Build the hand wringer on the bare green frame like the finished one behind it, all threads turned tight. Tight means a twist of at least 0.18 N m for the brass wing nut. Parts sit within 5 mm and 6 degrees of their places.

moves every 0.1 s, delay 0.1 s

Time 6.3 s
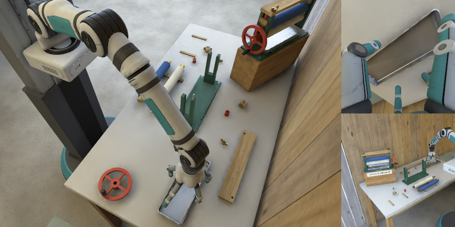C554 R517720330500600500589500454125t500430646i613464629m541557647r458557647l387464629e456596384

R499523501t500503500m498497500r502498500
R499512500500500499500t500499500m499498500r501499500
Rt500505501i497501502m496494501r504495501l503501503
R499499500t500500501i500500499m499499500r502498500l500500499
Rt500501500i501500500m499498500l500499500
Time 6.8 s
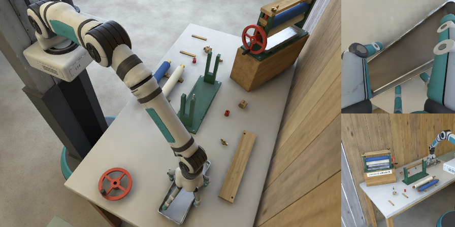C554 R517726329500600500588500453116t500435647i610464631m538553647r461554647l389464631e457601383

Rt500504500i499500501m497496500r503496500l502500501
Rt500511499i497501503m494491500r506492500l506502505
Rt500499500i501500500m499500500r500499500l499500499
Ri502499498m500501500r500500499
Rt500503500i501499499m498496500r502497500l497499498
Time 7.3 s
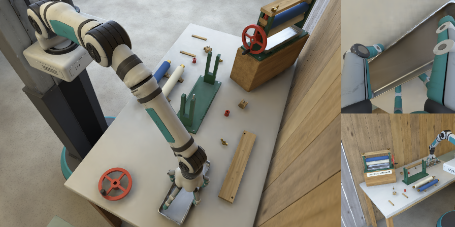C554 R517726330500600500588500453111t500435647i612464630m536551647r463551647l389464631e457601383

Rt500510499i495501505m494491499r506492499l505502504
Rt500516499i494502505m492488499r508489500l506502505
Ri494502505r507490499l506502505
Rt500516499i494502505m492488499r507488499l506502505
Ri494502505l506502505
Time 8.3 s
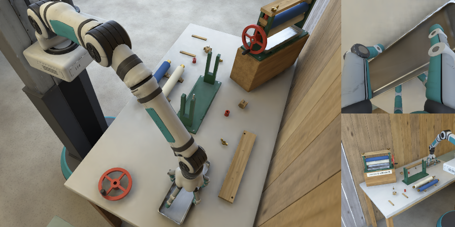C554 R517725330500600500588500453105t500438647i597468641m534548647r466549647l403469642e457600384

R519477521i495502503
R531482535i496502502r506488499l504501502
R539486544
R540488546500499500500
R538488548i498500501m494487499r505488499l502501501
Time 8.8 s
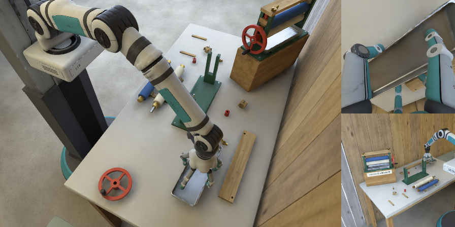C554 R533716348500600500589500454105t500438647i591471645m534548647r466548647l409470644e463595394

R535488549
R531488552
R528488554500499500500
R525487555
R521488557501499500500t500516498m496488499l501500500
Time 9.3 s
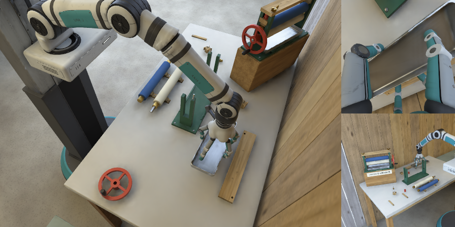C554 R550710376500600499589500455104t500437647i589471645m534548647r465548647l410471645e471592409

R517488558
R514488559
R510488559500499499500
R506488560
R504488559501499500500
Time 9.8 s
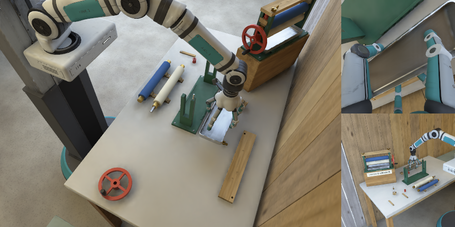C554 R557705408500600500590500456104t500437647i589471645m534548647r465548647l411471645e473586425

R503490555
R502497542
R501503528
R499505513
hold
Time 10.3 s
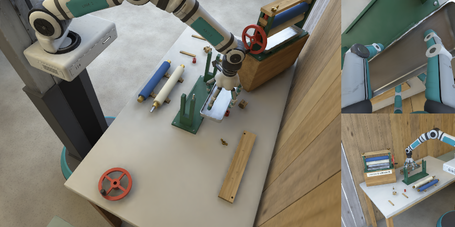C554 R558705428500600500590500456104t500437647i589471645m534548647r466548647l411471645e474584435

hold
hold
hold
Rm496487499r504488499
hold
R498498499
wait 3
R491504503499500499500
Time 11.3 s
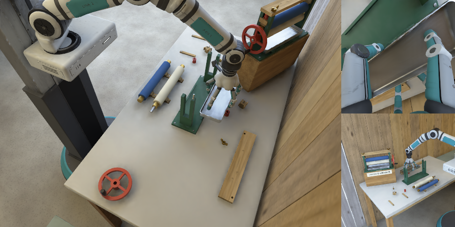C554 R558705427500600501590500456104t500437647i589471645m535547647r465547647l411471645e474584434

R482511507499500498500
R476516511499500497500
R473517512499500497500
R473518512499500497500
R473519511499500498500
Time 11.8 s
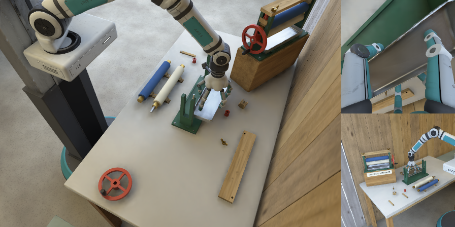C554 R547713433505600498590495456104t500437647i589471645m535547647r465547647l411471645e472579437

R474518511499500498500
R476516511499500498500
R480511509
R485507506m497487499r503488499
R490503504
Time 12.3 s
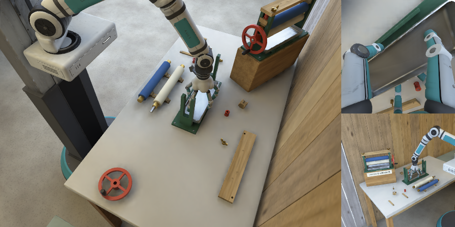C554 R536721438507600497590492457104t500436647i589471645m535547647r465547647l411471645e471577440

R492501503
R496501501501500502500
R498502500502500505500
R499503499503500506500
R499503499503500505500
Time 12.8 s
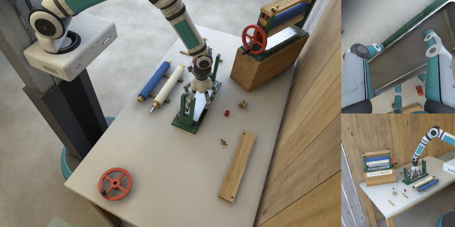C554 R535723438502600499590498456105t500437647i589471645m535547647r465548647l411471645e472579440

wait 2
Rt500512499m497490499r503491499
R498499500t500504500m499497500r501497500
Rt500499500m501500500r499500500
Rm501500500r499500500
Rt500499500m501500500r499500500
R498497500t500499500m501500500r499500500
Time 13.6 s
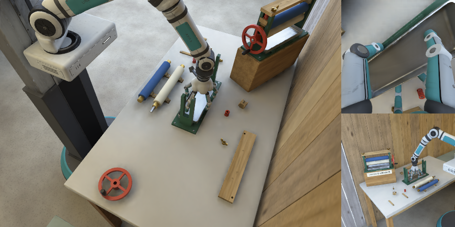C554 R535723438500600501590500456108t500435647i589471645m535549647r465550647l411471645e472580440

R496486500t500497500m502501500r498501500
R491475502t500494500i523493484m501500500r499500500l476492484
R474474508t500498500m501500500
R457480515t500504500m501500500r500499500
R443487520t500507500m502499500r498498500
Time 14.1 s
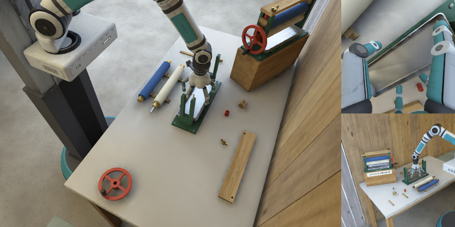C554 R528713441503600500590498456127t500432647i610465632m538563646r464563645l389464631e465568441

R435493522500500503500t500507500i503499497m504495501r495493501
R430499523t500507500m505489503r493487504l499500499
R429504522t500507500m505484505r491481506
R437509517t500504500m505480507r490477508
R450513511t500499500m505479508r491476509
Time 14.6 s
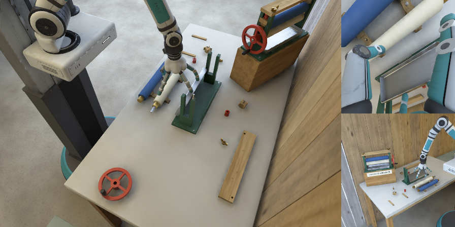C554 R501704452511599498590489458149t500443647i612464629m546582640r459587638l387463629e450551448

R472516503t500495500
R489516494t500494500m498489504r498480508
R498515489503504511500t500495500m498494502
Rt500488500m497494502r505484507
Rt500495501i498500502m493491503r509481508l504501503
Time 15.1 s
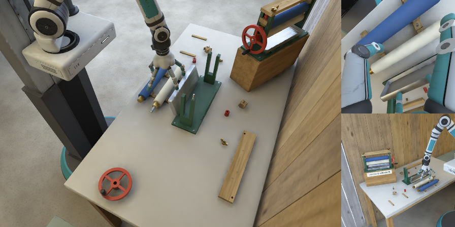C554 R494704456509600498591491460145t500435647i612464629m549568645r447576641l387463629e447549451

Rt500503501i496501504m490487504r513478508l506502505
R504518492t500517500i494502505m486483503r519475507l506502505
R511523502t500525498i494502505m484480501r523478504l506502505
R516527512504504506500t500517498i494502505m486494500r517494501l506502505
R515534516t500522494i494502505m483495497r518493497l506502505
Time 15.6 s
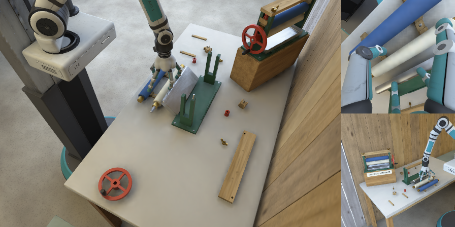C554 R494710458502600497590497456074t500453646i606465635m532528646r465529646l395466636e453555453

R514537512i494502504m490503498r513501498l506502504
R513535505t500527491i494502504m486495496r522493495l506502504
R508534500t500518495i494502504m495505503r516503501l506502504
Rt500518494i493502504m495506505r516504502l507502504
R502501500500500501500t500509497i495502503m498507506r514506504l505502503
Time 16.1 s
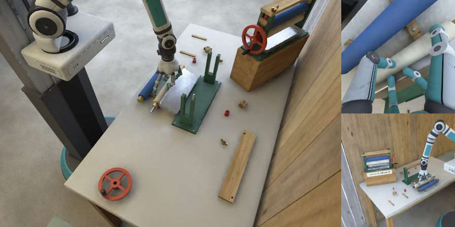C554 R498717462505600497589494456024t500483638i597468641m516507633r475506635l404469642e458560455

Rt500498502i503499498m500511508r509511506l497499498
R502504499t500485507i513496491m506516509r497515508l487496491
R500505498502500502500t500476510i515495489m511520510r492520509l485495490
Ri514496490m512522510r491523509l488496491
Ri507498494m513524510r487525509l491497492
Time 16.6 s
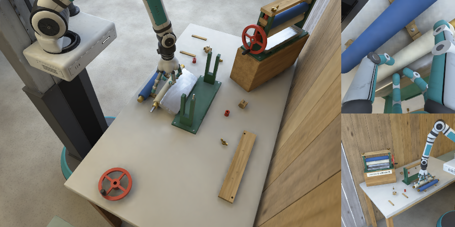C554 R497716462506600497589494456034t500466646i609465633m514514639r485514640l392465634e457559456

Ri504499497m514527510r487527509
Rm515529509r486529509
Rm516531509r485531508
Rm517533508r483533507
Rm518535507r482534507
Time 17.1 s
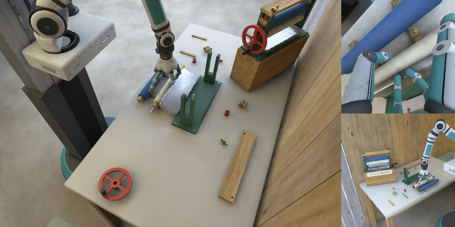C554 R496715463506600497589494456044t500462647i613464629m516520643r484520643l387463629e456558456

Rm520536506r481536506
R510506497t500503500m507515506r493515506
R509499497t500506500m501504504r498504504
R508491496502500502500t500510500m497498503r502498503
R506482494502500503500t500511500m496496502r505496502
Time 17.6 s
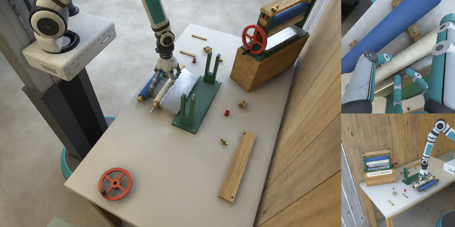C554 R497713462505600498590494456040t500468647i613464629m516520646r483520645l387463629e455557455

R503475493502500504500t500502499m499502500r501502500l500500501
R501471492502500504500t500501500m501503500r499503500
R500472492502500503500
R500475494502499502500
R500480495501499502500
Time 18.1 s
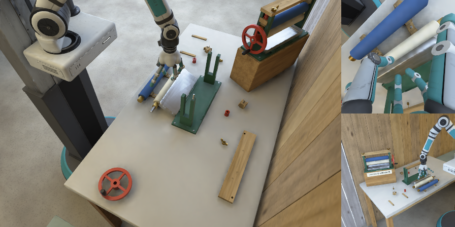C554 R498699459500600501590501456039t500472647i613464629m516522646r484522646l387463629e447549450

R500489497
hold
hold
hold
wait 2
R499501499
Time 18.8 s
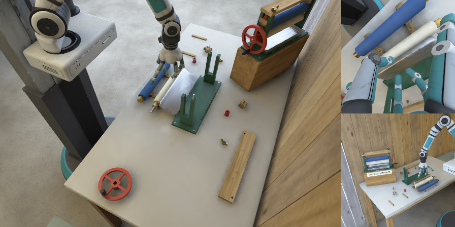C554 R498697458499600501590502457040t500472647i613464629m516522647r483523646l387463629e446548449

hold
hold
hold
R498499500
B498505500
B494513500
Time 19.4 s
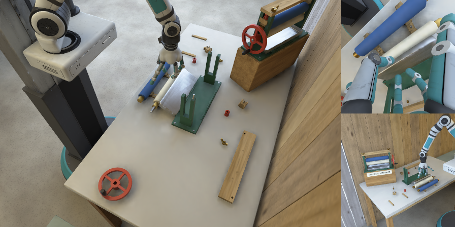C554 R498697458499600501590502457040t500472647i613464629m516522647r483523646l387463629e446548450

B491521499
B488528499
B485534500
B482539500
B481543499
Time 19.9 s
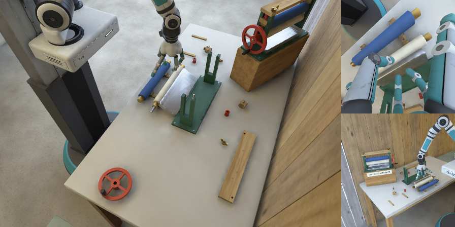C554 R499697475499600501590502457040t500472647i613464629m516522647r483523646l387463629e447548467

B480546499
B480547499
B480547500
B480545500
B481542499
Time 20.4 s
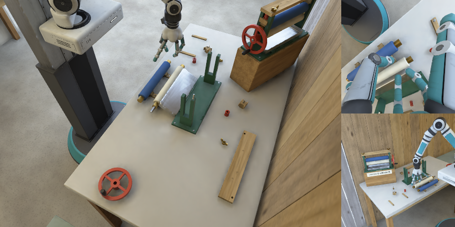C554 R500697502498600501590502456040t500472647i613464629m516522647r483523646l387463629e448548494

B483538499
B486532500
B489526500
B492518500
B495511500
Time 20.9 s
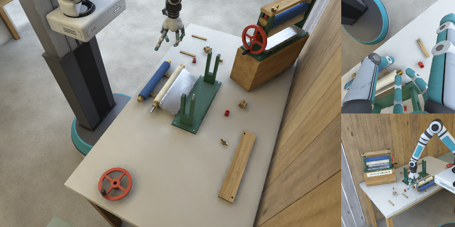C554 R501697519499600501590502456040t500472647i613464629m516522647r483523646l387463629e448548511

hold
hold
hold
hold
hold
